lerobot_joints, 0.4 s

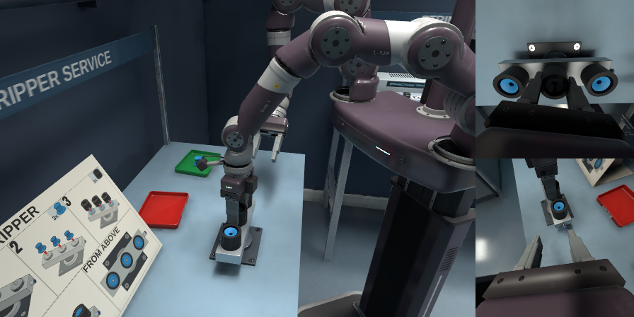R joints 35 17 56 113 98 49 -7, 341 -184 171, 46 58 -67, 78 -62 -1, 52. L joints -28 52 22 72 0 34 166, 474 -30 107, 0 0 -100, -67 -74 0, 48. Torso joints 866. Base. Camera 683 602 638, -27 -83 -49, -95 31 0
{"right_j1.pos": 34.9, "right_j2.pos": 16.8, "right_j3.pos": 56.2, "right_j4.pos": 112.5, "right_j5.pos": 98.3, "right_j6.pos": 48.5, "right_j7.pos": -7.0, "right_grip.pos": 55, "left_j1.pos": -27.9, "left_j2.pos": 52.0, "left_j3.pos": 21.9, "left_j4.pos": 72.3, "left_j5.pos": -0.2, "left_j6.pos": 33.7, "left_j7.pos": 166.1, "left_grip.pos": 51, "t1.pos": 865.7, "forward.pos": 0.0, "left.pos": 0.0, "turn_left.pos": 0.0}

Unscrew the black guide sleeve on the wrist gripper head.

{"right_j1.pos": 34.9, "right_j2.pos": 16.8, "right_j3.pos": 56.2, "right_j4.pos": 112.5, "right_j5.pos": 98.3, "right_j6.pos": 48.5, "right_j7.pos": -7.0, "right_grip.pos": 55, "left_j1.pos": -27.9, "left_j2.pos": 52.1, "left_j3.pos": 21.9, "left_j4.pos": 72.2, "left_j5.pos": -0.3, "left_j6.pos": 33.9, "left_j7.pos": 154.7, "left_grip.pos": 67, "t1.pos": 865.7, "forward.pos": 0.0, "left.pos": 0.0, "turn_left.pos": 0.0}
